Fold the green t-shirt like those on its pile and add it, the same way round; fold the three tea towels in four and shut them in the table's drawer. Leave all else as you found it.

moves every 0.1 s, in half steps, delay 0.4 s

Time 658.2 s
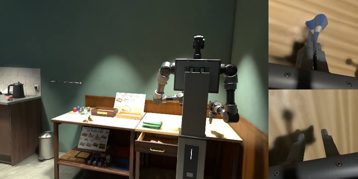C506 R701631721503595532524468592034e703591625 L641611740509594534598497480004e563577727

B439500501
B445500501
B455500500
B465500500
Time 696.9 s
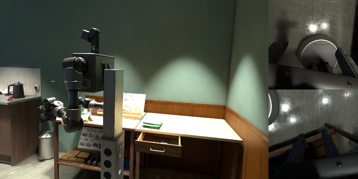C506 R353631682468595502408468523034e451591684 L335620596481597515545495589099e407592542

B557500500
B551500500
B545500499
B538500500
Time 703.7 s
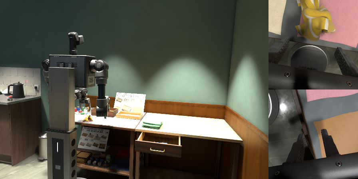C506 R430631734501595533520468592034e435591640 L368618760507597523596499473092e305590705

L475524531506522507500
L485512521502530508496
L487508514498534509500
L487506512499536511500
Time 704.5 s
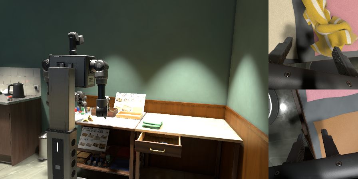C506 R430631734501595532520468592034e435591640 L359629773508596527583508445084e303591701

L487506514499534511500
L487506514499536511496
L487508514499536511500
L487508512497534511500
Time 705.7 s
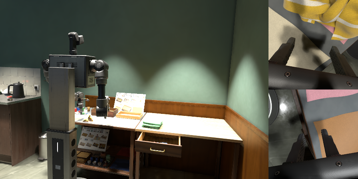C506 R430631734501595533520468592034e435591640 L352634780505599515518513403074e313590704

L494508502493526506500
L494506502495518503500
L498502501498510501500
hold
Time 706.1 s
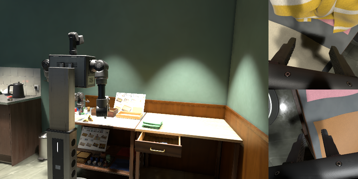C506 R430631734502595532520468592034e435591640 L350637781503600508492508401071e316589707

L500500500
hold
hold
hold
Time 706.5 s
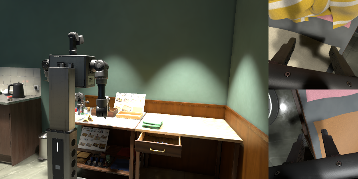C506 R430631734501595532520468593034e435591640 L349638781501600505480505402071e318588709

L508510498499500502503
L516520498497498503507
L520524499
L520524497498498501504
L520524497498500499500
L520524497496500499500
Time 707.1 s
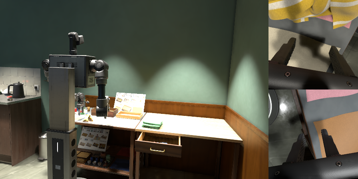C506 R430631734501595532520468592034e435591640 L350638781501600505480505402073e317588710

L516520498
L510518497498500501500
L506516498
L506516498498500501500
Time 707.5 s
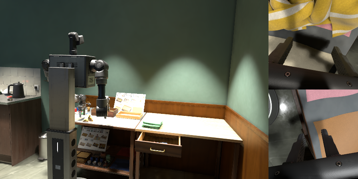C506 R430631734501595532520468592034e435591640 L354644780500600503481503402082e317587712

L504516499
L504514501
L504508499
L502502499
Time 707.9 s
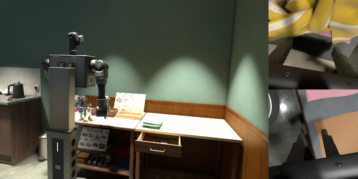C506 R430631734501595532520468592034e435591640 L356648780500600501481501402082e317586714

hold
hold
L500502500
L500506500
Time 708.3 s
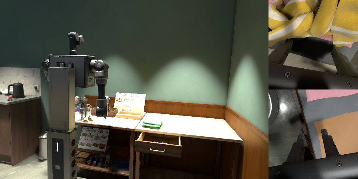C506 R430631734501595532520468593034e435591640 L357650780499600500481500402082e317586716

L500508500
L500510500
L499508498
hold
L500500500
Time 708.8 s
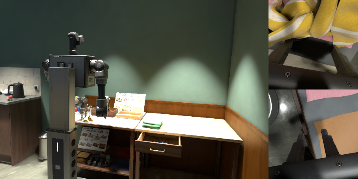C506 R430631734501595532520468592034e435591640 L357651780500600500481500402082e317586716

hold
hold
hold
L500502500
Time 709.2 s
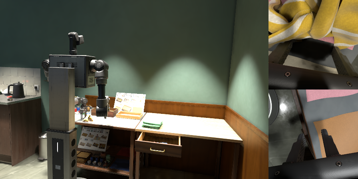C506 R430631734501595533520468592034e435591640 L357652780500600500481500402082e317586716

L500504500
L500506500
L500506500
L500506500
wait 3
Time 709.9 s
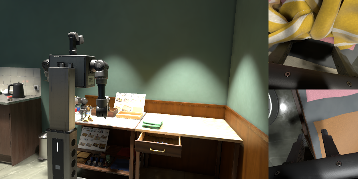C506 R430631734501595533520468592034e435591640 L357653780500600500481500402082e317586717

L496506501
L492506500500502500500
L488506501500504500500
L485506504500506500500
L483506505
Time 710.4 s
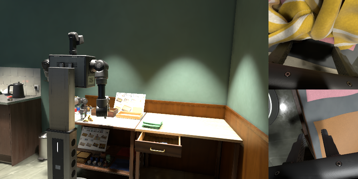C506 R430631734501595533520468592034e435591640 L357653780500600500481500402082e317586717

L482506503500504500500
L482506503501506502500
L484506502499506502500
L484506502499504502500
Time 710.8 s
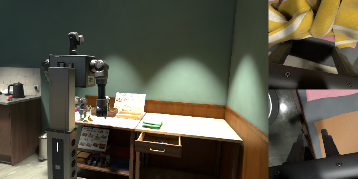C506 R430631734501595533520468592034e435591640 L356653780501600500478500402082e316586717

L482506503501504502500
L482506503501504502500
L482506503501504502500
L482506503500506500500
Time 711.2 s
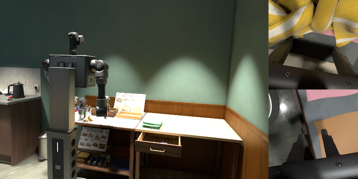C506 R430631734501595533520468592034e435591640 L354653781501600500475500403082e316586717

L482506503
L486506502501504502500
hold
L494506500501502502500
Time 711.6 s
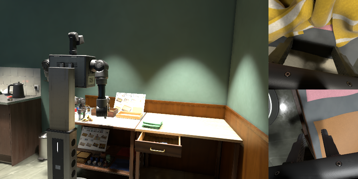C506 R430631734501595533520468592034e435591640 L352653782500600500472500404082e314586717

hold
hold
L496500501501500502492
L496494501
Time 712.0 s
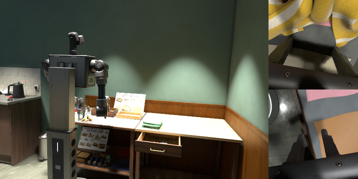C506 R430631734501595533520468592034e435591640 L350653782500600499470500405082e314586717

L499486502502498501492
L503484503
L510490506501498502492
L515494511498498501500
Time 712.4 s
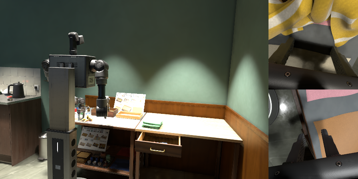C506 R430631734501595533520468592034e435591640 L350653782500600499471499404074e314586717

L516498512496498501492
L516498514496496501500
L518498514496496501492
L518498512
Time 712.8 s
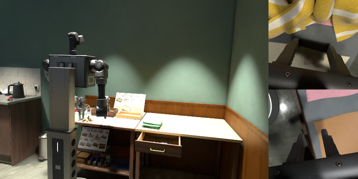C506 R430631734501595533520468592034e435591640 L351651783499600499472499404061e315586717

L516500506498498501492
L513502501
L512504499
L512506497
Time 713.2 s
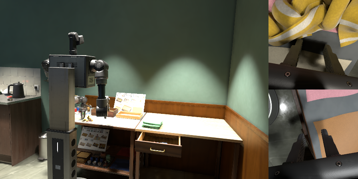C506 R430631734502595532520468592034e435591640 L355650786498600497474496403045e318583722

L508508500
L504512499
hold
hold
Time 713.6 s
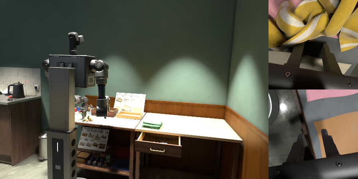C506 R430631734502595532520468592034e435591640 L357651786498600496475496403037e320582724

L498500501
hold
hold
hold
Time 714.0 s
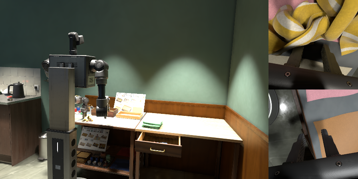C506 R430631734501595532520468592034e435591640 L358653786498600496475496403037e320582725

L500502500
L500504500
L500504500
L500504500498500501500
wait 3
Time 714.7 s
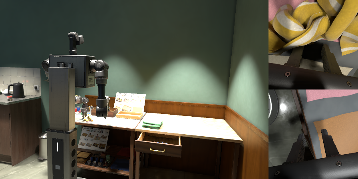C506 R430631734501595533520468592034e435591640 L358653786498600496475496403036e320582725

L498504501
L494504502
L490504503
L488504501
L486504502
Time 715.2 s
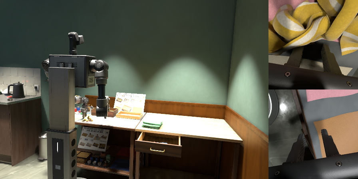C506 R430631734501595533520468592034e435591640 L358653786498600496475495403036e320581725

L486504502
L486504502
L486504502
L486504502
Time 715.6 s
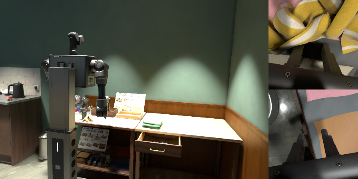C506 R430631734501595533520468592034e435591640 L357653786499600496474495403037e320582725

L486504502
L486504502
L486504502
L486504502
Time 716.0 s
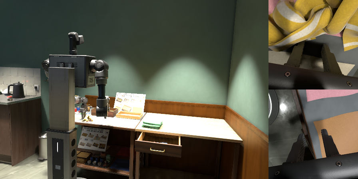C506 R430631734501595533520468592034e435591640 L355653787499600496474496403037e319582725

L486504502
hold
L492506500
hold
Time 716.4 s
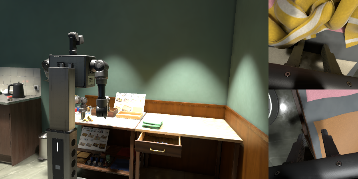C506 R430631734501595533520468592034e435591640 L353653787499600496474496403037e318582725

hold
L494492500501498502500
L492478500502498501503
L494468502
L498466499504498499504
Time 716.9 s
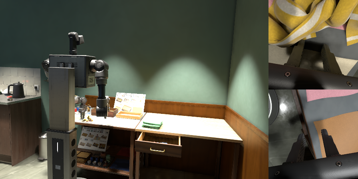C506 R430631734501595533520468592034e435591640 L352653788499600496474496403037e317582725

L496464501508498498500
L494462502510500497500
L490460503512500497500
L490460503512500497503
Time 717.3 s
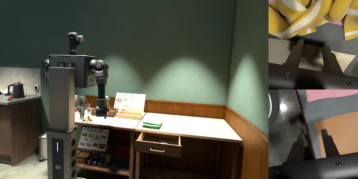C506 R430631734502595532520468593034e435591640 L350648788499600497475497403041e317583723

L490462503512500497500
L493464504512500497500
L496478501
L498490501
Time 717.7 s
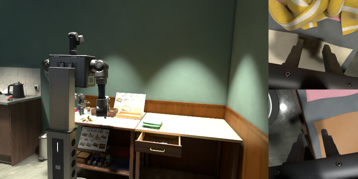C506 R430631734501595532520468593034e435591640 L349640788501600505476505403044e317585718

hold
hold
hold
hold
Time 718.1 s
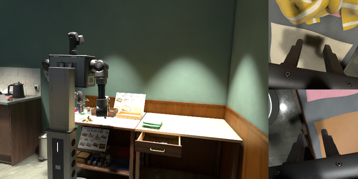C506 R430631734501595533520468592034e435591640 L348634789503599511476512404044e317587714

B500500501
B500500508
B500500521
R498500501 B500500536
L496500501 B500500550
L496500499 B500500560
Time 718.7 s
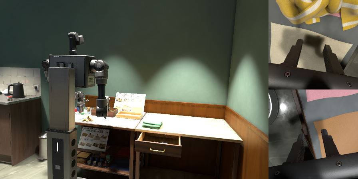C506 R430631734501595533520468593034e435591640 L348634789502599511476511404044e317587714

R498500501 B500500568
R498500501 L499500498 B500500574
B500500575
B500500570
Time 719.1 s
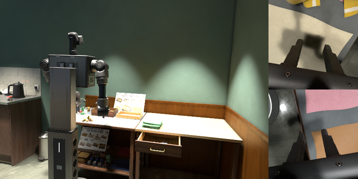C506 R422631740498595533511468594034e436591647 L335634787501599511485511402044e311587709

L500500500 B500500566
B500500557
L502500499501500502500 B500500546
B500500532
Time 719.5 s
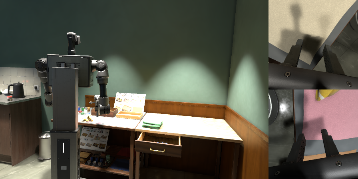C506 R402631751492595531492468594034e436591662 L307634778499599511506511401044e300587697

R502500499 L502500501 B500500517
hold
R504500501 L502498501
hold
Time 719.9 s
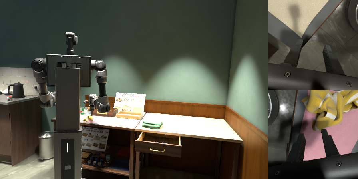C506 R384631756487595530476468592034e433591675 L286634766497599511523511403044e293587686

hold
hold
R486498504498506499500
R473498507493512498506
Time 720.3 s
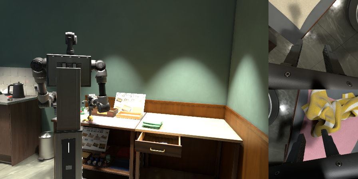C506 R381631756486595529473468591034e432591677 L283634764496599511526512404044e292587684

R460496513490518494500
R452496513488522493509
R446494514488524493500
R441494513486524493500
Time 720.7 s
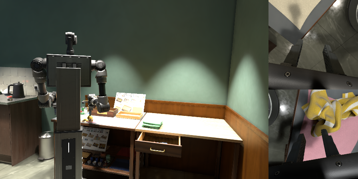C506 R381631756486595529474469591034e433591678 L283634764496599511526512404044e292587684

R444502517486524495500
R447512520487526497500
R452520523485526498500
R455524524485526498500
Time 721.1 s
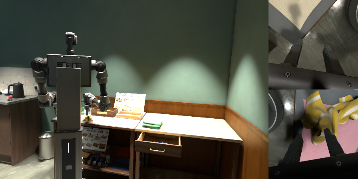C506 R371631759494597523487476596045e431591696 L284634764496599511526512404044e292587684

R462530520487524497500
R471538516489520499500
R484548510490516501500
R495554505492514502500
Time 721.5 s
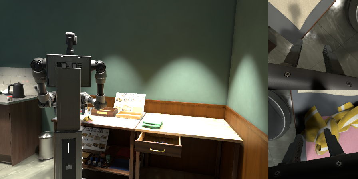C506 R361633763501599514504486599045e418590705 L283634764496599511526512404044e292587684

R502546501495512503500
R502532501
R501516502500504500500
hold
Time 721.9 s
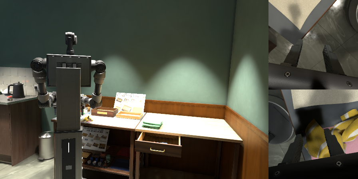C506 R354641767503600504519495598045e407588709 L283634764496599511526512404044e292587684

R500500500500500500500
hold
hold
R502506499
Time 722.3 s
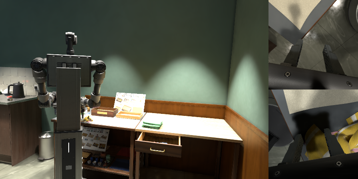C506 R354648767502600501525498597045e404588708 L283634764496599511526512404044e292587684

R504514499498500501500
R504520499
R502518499498500501500
R500512500
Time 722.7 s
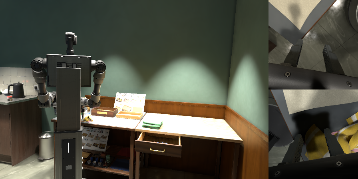C506 R354648767502600501525498597045e404588708 L283634764496599511526512404044e292587684

R500504500
hold
hold
hold
